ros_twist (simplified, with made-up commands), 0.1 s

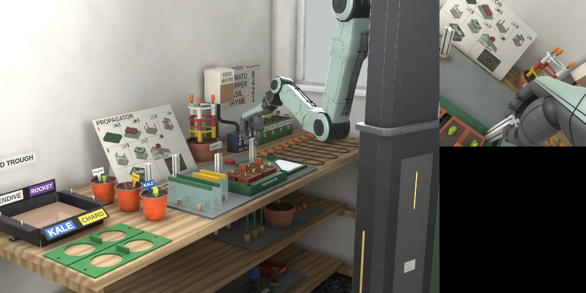R 628 -10 149, 4 -3 -100, 94 33 3, 14, tips 19 39 148, 31 72 149, 7 72 149, -14 52 67. Camera -1167 1240 684, 83 -51 -25, -52 -85 -1

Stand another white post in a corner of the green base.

twist: {linear: {x: 0.001, y: 0.002, z: -0.043}, angular: {x: 0.00, y: 0.00, z: 0.00}}
gripper: {position: 0.000}
thumb: {thumb_x: 0.000, thumb_y: 0.000, thumb_z: 0.000}
index: {index_x: 0.000, index_y: 0.000, index_z: 0.000}
middle: {middle_x: 0.000, middle_y: 0.000, middle_z: 0.000}
ring: {ring_x: 0.000, ring_y: 0.000, ring_z: 0.000}
